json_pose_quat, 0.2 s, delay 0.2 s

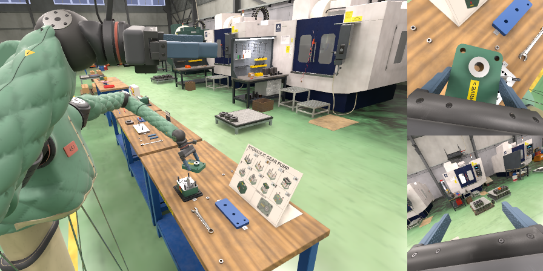R 601 -454 874, 100 3 -7, 2 -99 -11, 110. L 640 403 151, 37 -32 -87, -66 -75 0, 96. Base. Camera 539 -869 881, 12 91 -38, 99 -16 -5
{"right": {"position": [0.601, -0.454, 0.874], "rotation": [0.047, -0.732, 0.029, -0.679], "gripper": 0.110}, "left": {"position": [0.640, 0.403, 0.151], "rotation": [0.090, 0.905, -0.339, 0.239], "gripper": 0.096}, "base": [0.000, 0.000, 0.000]}

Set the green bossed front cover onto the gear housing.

{"right": {"position": [0.599, -0.455, 0.874]}, "left": {"position": [0.591, 0.352, 0.163], "rotation": [0.143, 0.803, -0.536, 0.217], "gripper": 0.086}}
